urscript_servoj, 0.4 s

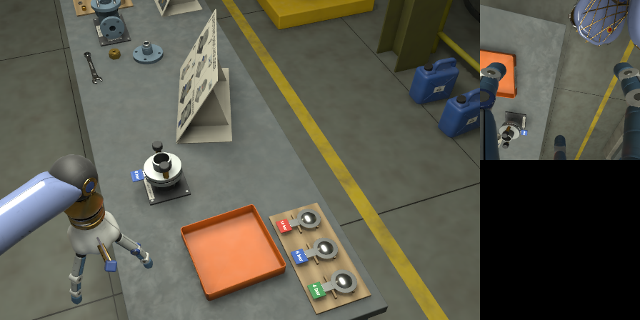R joints 15 8 -19 93 3 79 -123, 407 -209 375, 0 0 -100, 0 100 0, 142, tips 0 -82 147, 71 41 147, -71 41 147. Torso joints 562. Base. Camera -120 -461 1222, 68 -1 -73, -2 -100 0
servoj([0.2542, 0.1375, -0.3235, 1.6268, 0.0441, 1.3843, -2.1537])
rq_move(0)
set_thumb([0.000, -0.082, 0.147])
set_index([0.071, 0.041, 0.147])
set_middle([-0.071, 0.041, 0.147])
set_torso([0.562])
set_base([0.000, 0.000, 0.0000])

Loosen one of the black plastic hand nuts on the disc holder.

servoj([0.2541, 0.1366, -0.3235, 1.6275, 0.0441, 1.3844, -2.1537])
set_base([0.007, 0.023, -0.0202])
